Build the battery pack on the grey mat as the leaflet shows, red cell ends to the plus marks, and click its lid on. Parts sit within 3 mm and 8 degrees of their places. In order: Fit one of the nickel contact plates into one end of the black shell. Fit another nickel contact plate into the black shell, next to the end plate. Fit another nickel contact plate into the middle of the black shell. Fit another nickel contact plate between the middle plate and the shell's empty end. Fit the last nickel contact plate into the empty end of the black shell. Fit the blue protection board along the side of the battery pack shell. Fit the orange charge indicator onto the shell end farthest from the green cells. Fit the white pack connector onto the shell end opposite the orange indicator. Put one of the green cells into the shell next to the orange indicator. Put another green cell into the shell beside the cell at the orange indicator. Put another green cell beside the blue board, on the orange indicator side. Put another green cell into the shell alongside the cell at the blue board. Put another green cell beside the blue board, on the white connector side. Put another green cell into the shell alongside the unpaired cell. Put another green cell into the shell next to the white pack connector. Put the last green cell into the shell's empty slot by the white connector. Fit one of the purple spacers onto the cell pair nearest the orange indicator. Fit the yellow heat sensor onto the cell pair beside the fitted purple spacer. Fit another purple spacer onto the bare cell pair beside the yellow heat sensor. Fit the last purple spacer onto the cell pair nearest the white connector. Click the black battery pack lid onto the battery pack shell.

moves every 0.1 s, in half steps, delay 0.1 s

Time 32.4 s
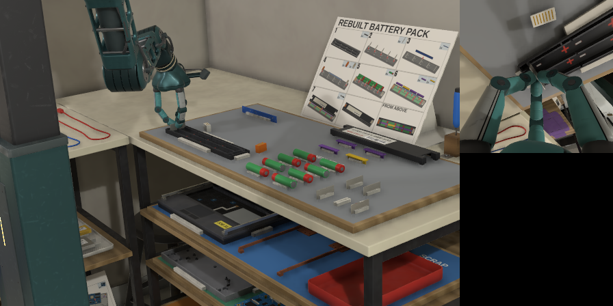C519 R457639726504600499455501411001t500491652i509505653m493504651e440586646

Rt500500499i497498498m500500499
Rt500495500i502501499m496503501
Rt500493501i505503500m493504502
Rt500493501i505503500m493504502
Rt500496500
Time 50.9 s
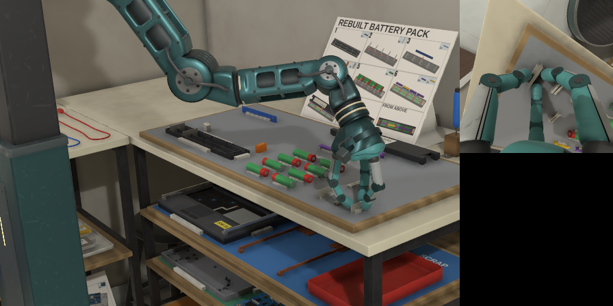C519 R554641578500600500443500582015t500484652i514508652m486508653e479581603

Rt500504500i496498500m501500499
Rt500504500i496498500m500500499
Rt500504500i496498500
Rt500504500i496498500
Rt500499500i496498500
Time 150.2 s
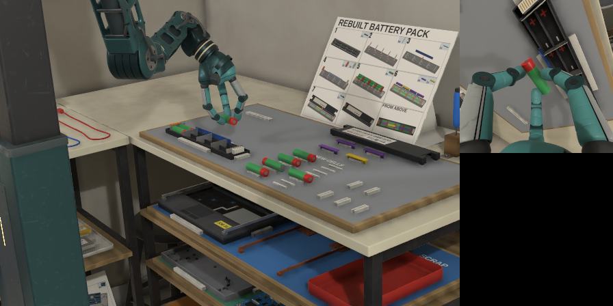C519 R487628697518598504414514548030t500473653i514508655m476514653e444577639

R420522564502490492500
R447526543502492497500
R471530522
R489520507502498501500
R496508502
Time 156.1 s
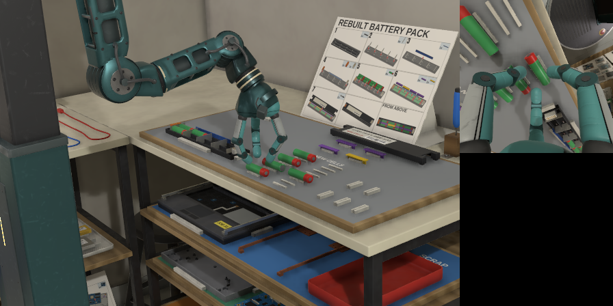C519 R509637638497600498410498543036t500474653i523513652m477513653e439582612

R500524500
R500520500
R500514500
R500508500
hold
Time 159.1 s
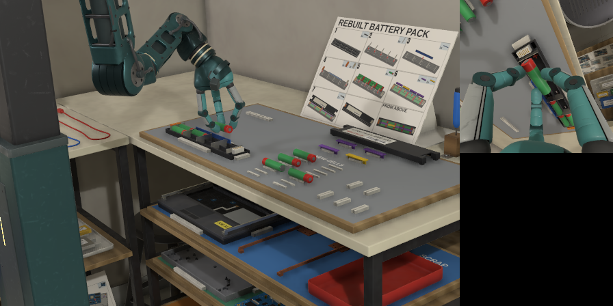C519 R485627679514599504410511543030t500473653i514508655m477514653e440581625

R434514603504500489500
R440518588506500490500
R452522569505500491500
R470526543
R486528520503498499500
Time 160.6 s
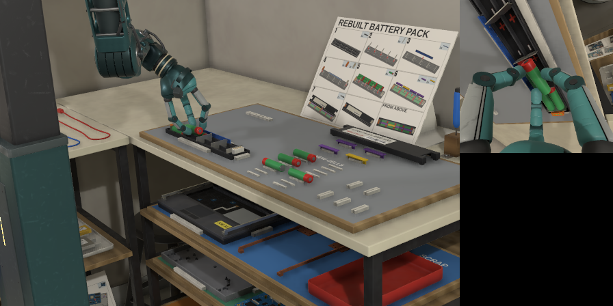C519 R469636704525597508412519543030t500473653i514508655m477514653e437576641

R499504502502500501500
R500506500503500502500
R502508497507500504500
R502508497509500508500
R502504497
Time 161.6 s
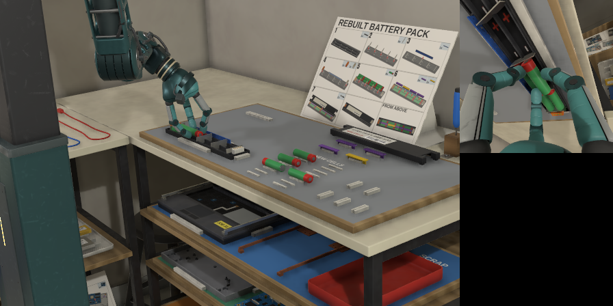C519 R469638703521597513411513544030t500473653i514508656m477514653e438577638

Rt500499500i501500500m499500500
Rt500498500m499501500
Rt500497500i501501499m498501500
Rt500497500i502501499m497502500
Rt500499500i504502498m498501500
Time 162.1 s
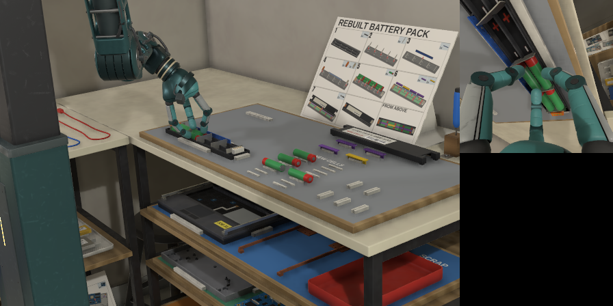C519 R469638703521597513411513544035t500470653i516509655m475515653e438577638

Rt500502500i507504498m501500500
R500498500t500504500i507504498m502499500
R500482500i504503499m503498500
R505464496
R523458477498502503500
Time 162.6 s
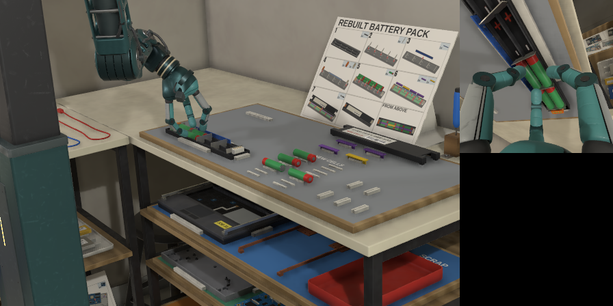C519 R470634703521597513411513544037t500474653i523513653m476514653e438578638

R545462452497504505500
R568472426495504509500
R581480411495504509500
R586486403495506509500
R586490400495506509500
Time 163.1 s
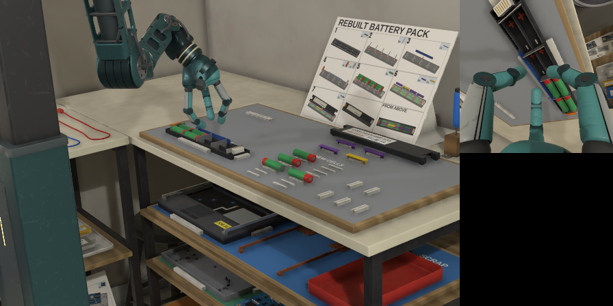C519 R486627685514599509412508547036t500474653i523513653m477513653e442580626

R584494399495504509500
R584498399493504508500
R582500398493504508500
R583502396493502508500
R582504395493500508500
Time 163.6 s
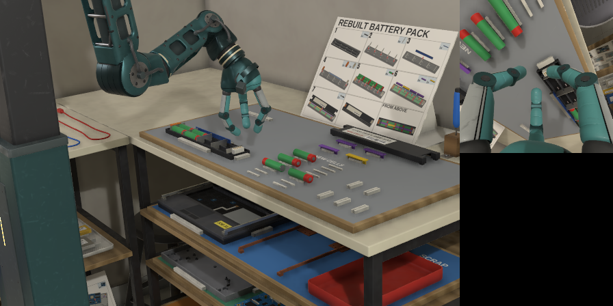C519 R508627658505600504413502549036t500474653i523513653m477513653e444581618

R582506395493498508500
R578510397493496508500
R574512400494494506500
R567516412495492504500
R554520425496492502500
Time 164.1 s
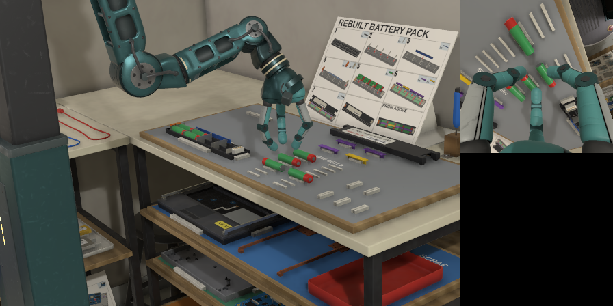C519 R526629632498600500411498546036t500474653i523513653m477513653e451580616

R536528452
R520530475498498499500
R507520492
R503506499498500499500
hold
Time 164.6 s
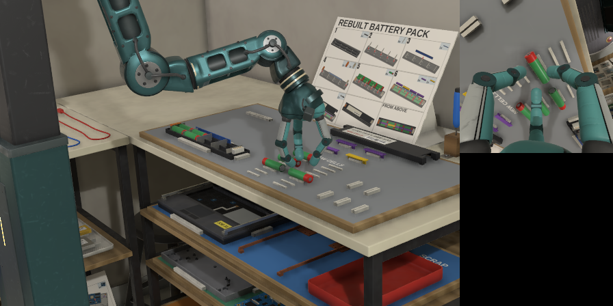C519 R532635625497600498410498543036t500474653i523513653m477513653e454580615

hold
R500510500
R498518499
R498524499
R498524499
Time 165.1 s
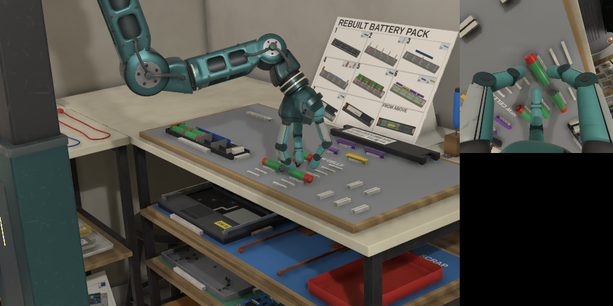C519 R531638625497600498410498543036t500474653i523513653m477513653e454580615

R500522500
R500520500
R500514500
R500510500
hold
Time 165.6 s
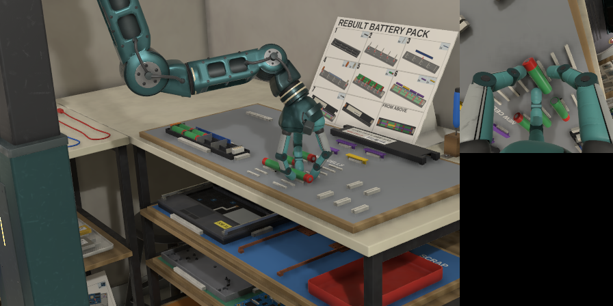C519 R532642625497600498410498543036t500474653i523513653m477513653e454580615

hold
hold
Ri491495501
hold
Ri490494499
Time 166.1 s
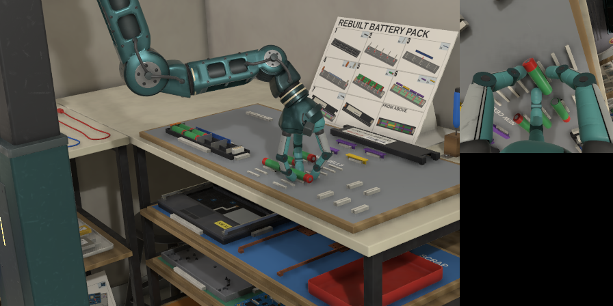C519 R531642625497600498410498543033t500474653i518511654m477513653e454580616

Ri487493497
Rt500500499i486492495
hold
Ri490494496m501500500
Rt500501500
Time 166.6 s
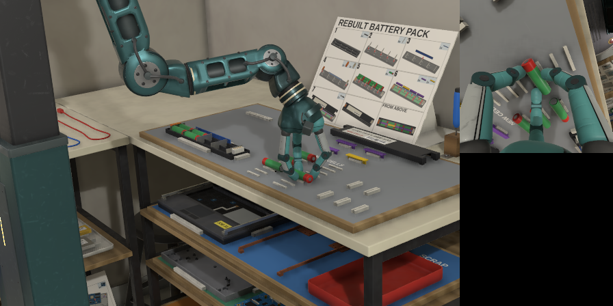C519 R531642625497600498410498544031t500473652i514508655m476514653e454580615

hold
Ri490494495m502499499
hold
hold
R502486504
R501468505
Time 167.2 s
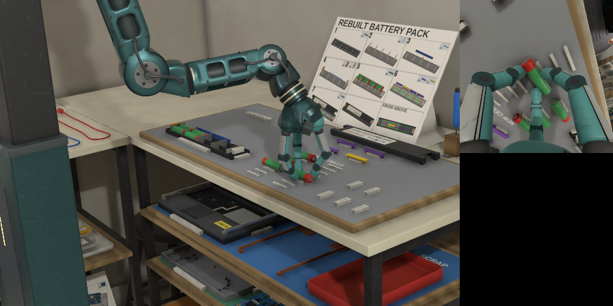C519 R531641625497600498410498544030t500473653i514508655m477513653e454580615

R496448511
R483440525501502498500
R461448558501506494500
R442464589502508492500
R429480607502506492500
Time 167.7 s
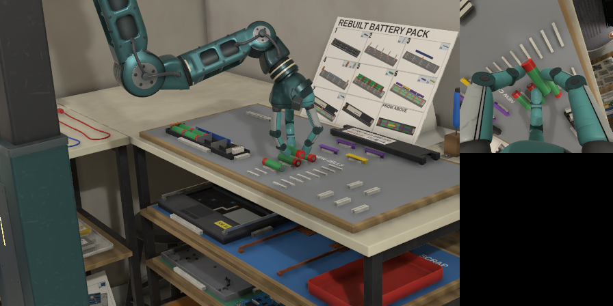C519 R524629636501600499411502546031t500473653i514508655m477514653e449581617

R425488614503504490500
R422494614504500489500
R421496611506498490500
R420502610506498490500
R420506610503496490500
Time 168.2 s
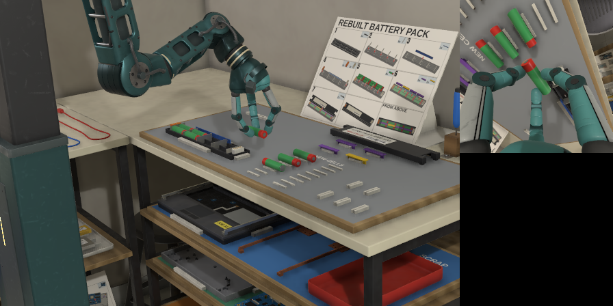C519 R505627665512599502412509547031t500473653i514508655m477514653e443581620

R418508609503494490500
R421512604503494490500
R429518591505496491500
R441522574504496493500
R461528549503496495500
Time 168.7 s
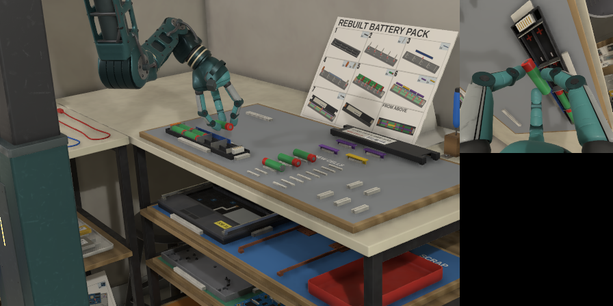C519 R486630689521598506412516544031t500473653i514508655m477514653e442580630

R480532525
R492522509
hold
hold
hold
R500502500500502500500
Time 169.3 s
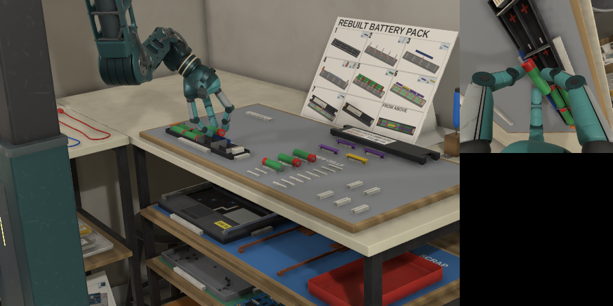C519 R484635693522597507411517543031t500473653i514508655m477514653e441579632

R500504500498502499500
R500506500
R500506500
R499504502
R499504502
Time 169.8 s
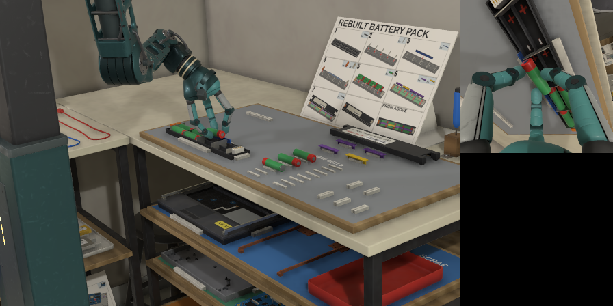C519 R484636693522597506412518544031t500473653i514508655m477514653e441579633

R499504502502500501500
R500504500503500502500
R502506497507500504500
R502508497510500506500
hold
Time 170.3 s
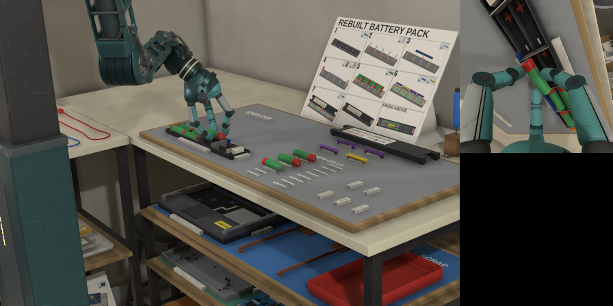C519 R484638693520598510411513544031t500473653i514508655m477514653e441579631

hold
R500500500
R500500500
Ri492496497
Rt500501500i497498499m501500500
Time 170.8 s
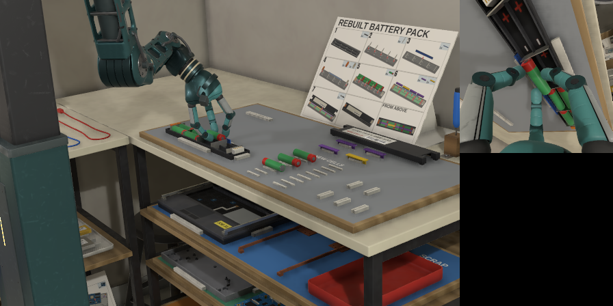C519 R484638693519598511411512545031t500473653i514508655m477513652e441580630

Rt500499500i501500500m499500500
Rt500498500m499501500
Rt500497500i501501499m498501500
Ri502501499m498501500
Rt500501500i504502499
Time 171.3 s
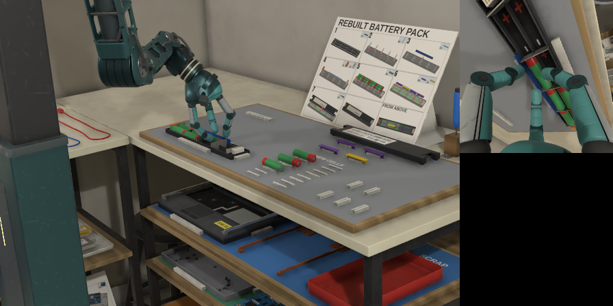C519 R484638693519598511411512545035t500470653i516509654m475514653e441580630

Rt500503500
Ri506503499m501499500
R500496500i505503499m503499500
R500480500
R505462496
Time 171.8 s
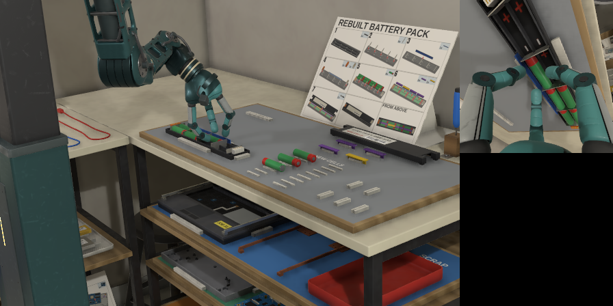C519 R484636693519598511411512545037t500473653i522513653m476514653e441580630

R525456478498502503500
R551460454495504509500t500501500
R576470431495506513500
R593480418493506515500
R600490411492504514500i499500500
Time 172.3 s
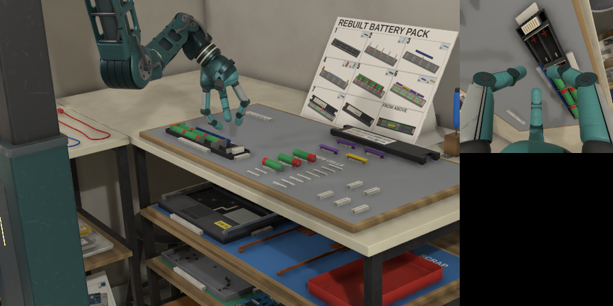C519 R498627680511599507412506547036t500474653i523513653m477513653e445580627

R599496408491502511500
R598502407491498511500
R594510409490496513500
R581518420491494511500
R567524435493494508500
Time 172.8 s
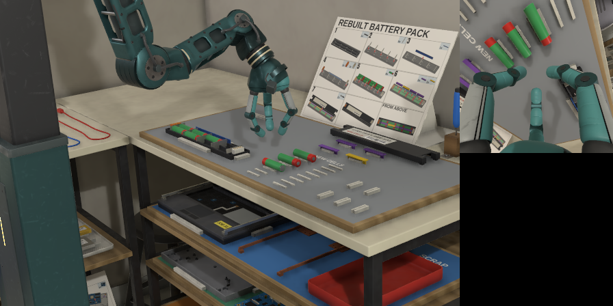C519 R521629657499600500411499545036t500474653i523513653m477513653e455579625

R541530459496494502500
R521532480
R504524493
R501508498500500500500
hold
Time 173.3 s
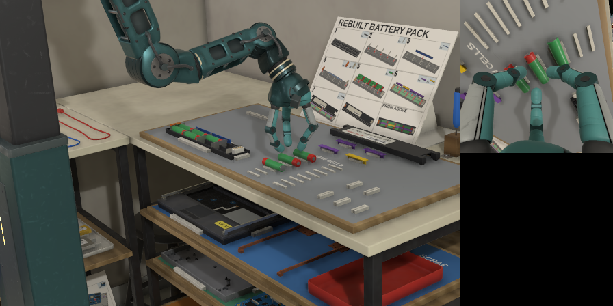C519 R527635651497600498410498543036t500474653i523513653m477513653e457578624

hold
R500510500
R500518500
R500524500
R500524500
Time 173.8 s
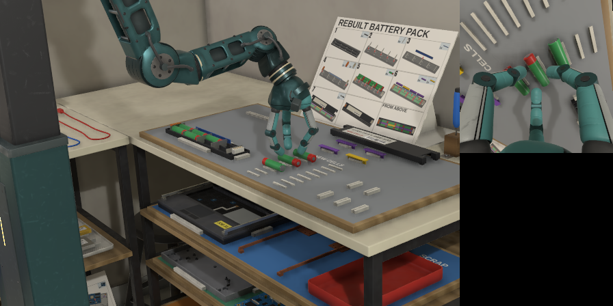C519 R527638651497600498410498543036t500474653i523513653m477513653e457578624

R500522500
R500520500
R500514500
R500510500
hold
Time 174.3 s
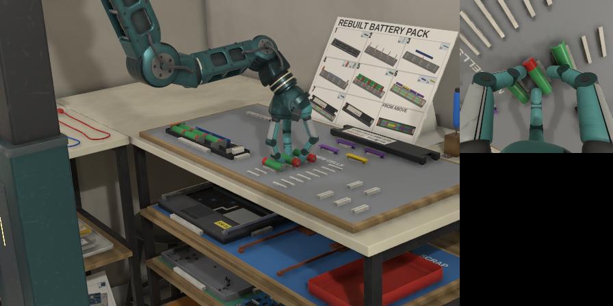C519 R527642651497600498410498543036t500474653i523513653m477513653e458578624

hold
hold
Ri492495501
Ri491495501
Ri490494500
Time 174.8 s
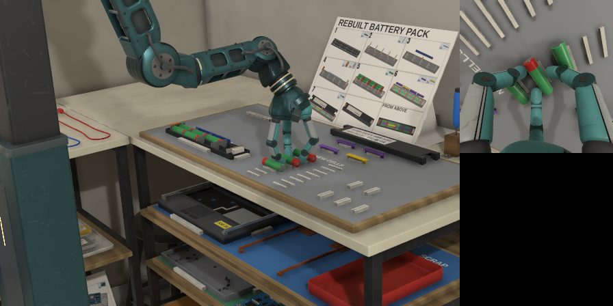C519 R527642651497600498410498543032t500474653i518510654m477513653e458578624

Ri488493497
Ri486492495
Ri488493495
Ri491495497m501500500
Rt500501499i492495497m502500499
